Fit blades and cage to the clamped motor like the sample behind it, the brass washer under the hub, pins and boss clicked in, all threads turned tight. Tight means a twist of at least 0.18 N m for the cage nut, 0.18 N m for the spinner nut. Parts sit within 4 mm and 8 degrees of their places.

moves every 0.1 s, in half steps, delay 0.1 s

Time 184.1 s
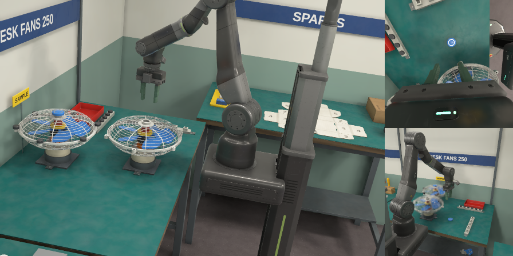C523 R474667702500600500594500466046e531547657

R416546530
R416546530
R416546530
R416546530
R416546530
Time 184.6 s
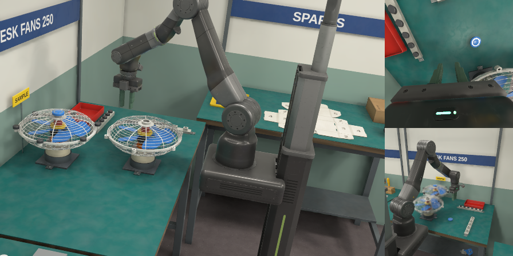C523 R451680711501600500594499466030e508559667

R418544531
R418544531
R416546530
R420544527
R433536523
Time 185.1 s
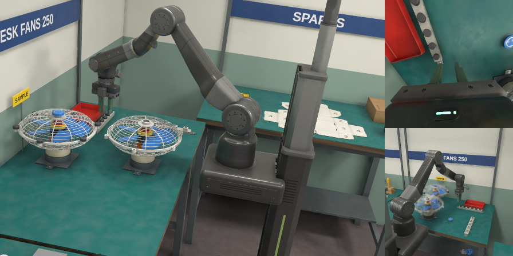C523 R427693719501600500594499466030e489577675

R452526516
R476512508
hold
hold
R501498498
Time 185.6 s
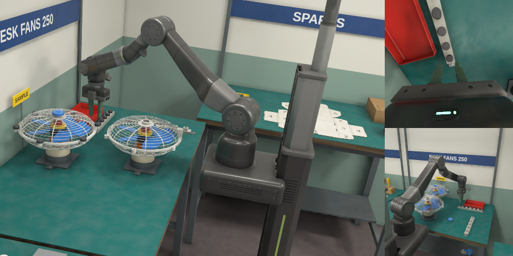C523 R419698723500600500594500466030e481588677

hold
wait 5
R503496499
hold
hold
hold
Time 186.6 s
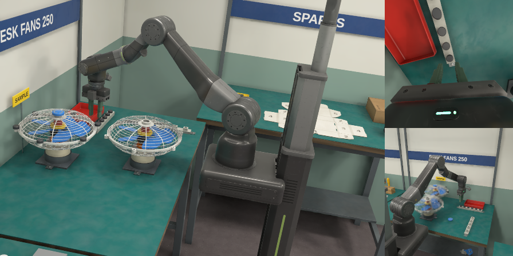C523 R419698723500600500594500466030e482588677

R504518497500498500500
R507536499
R506548501
R504546500
R504538497
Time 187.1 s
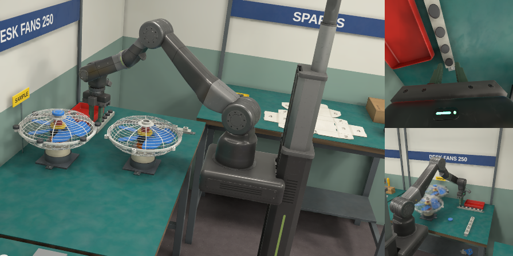C523 R419706723500600500594500467030e480591679

R504526497
R501512498
R501502498
hold
R503498499499500502470
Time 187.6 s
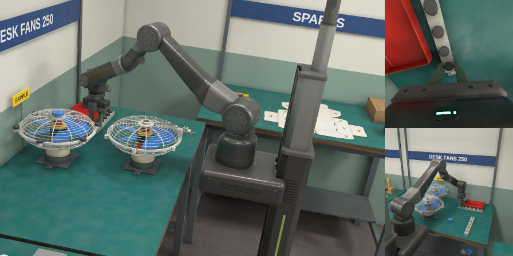C523 R420711723500600500594500467030e478595679

hold
hold
R501498498
hold
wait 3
R501476498
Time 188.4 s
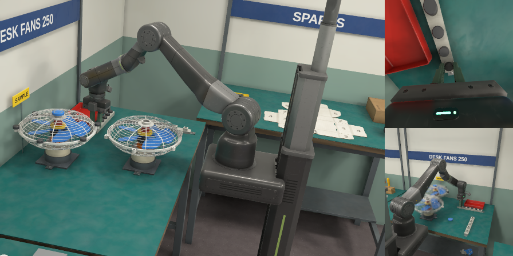C523 R420711723500600500594500467021e478594680

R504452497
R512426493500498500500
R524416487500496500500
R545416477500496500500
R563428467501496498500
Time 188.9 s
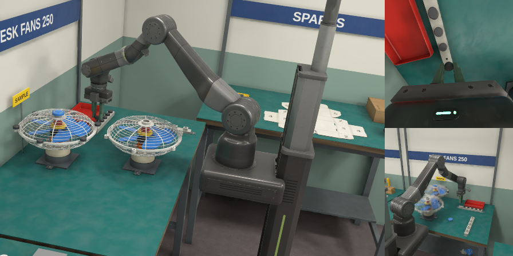C523 R422697722499600500595501469021e484585677

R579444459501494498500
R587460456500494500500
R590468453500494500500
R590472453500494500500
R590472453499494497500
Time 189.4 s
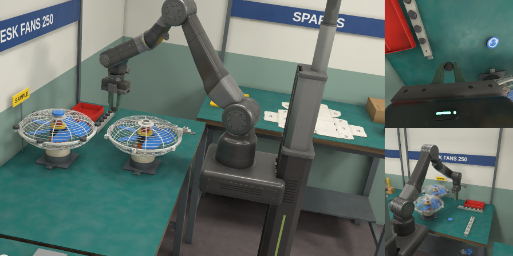C523 R442683711499600500596501473022e500565669

R592472454499494497500
R592472454500492500500
R592472454500492500500
R592470454498494499500
R588472457498494499500
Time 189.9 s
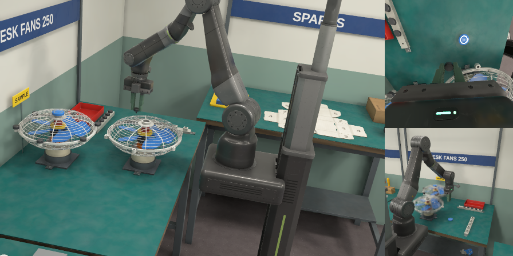C523 R467676699499600500598501480021e519551660

R574478463
R554484471501496498500
R529490486
R509496495
hold
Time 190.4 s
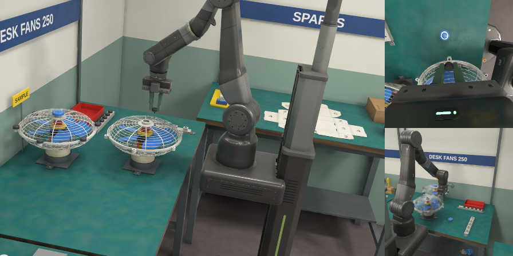C523 R484671691500600500599500484021e535545653

hold
hold
hold
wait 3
R503520499
R504540502
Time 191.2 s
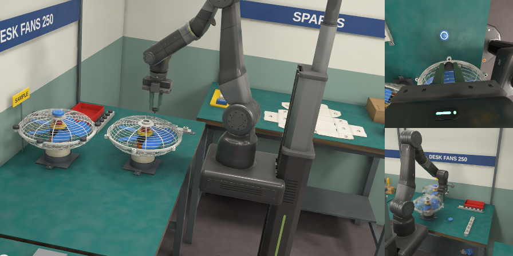C523 R484671691500600500599500484021e535545653

R502542501
R500532500
R501522498
R503516499
R503516499
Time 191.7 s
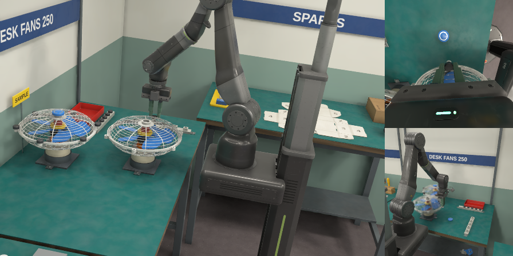C523 R484680691500600500599500484021e528547656

R503518499
R503522499
R503522499
R503512499
R503504499
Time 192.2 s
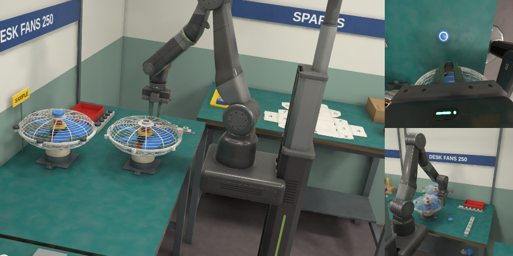C523 R484681691499600500599501484021e526548657

hold
hold
R503500499
R503496499
hold
hold
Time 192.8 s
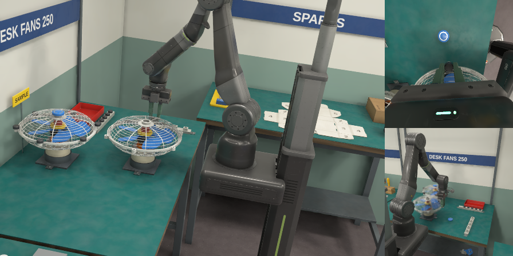C523 R484681691500600500599500484021e527548656

hold
R503496499500500500510
R503496499500500500509
hold
hold
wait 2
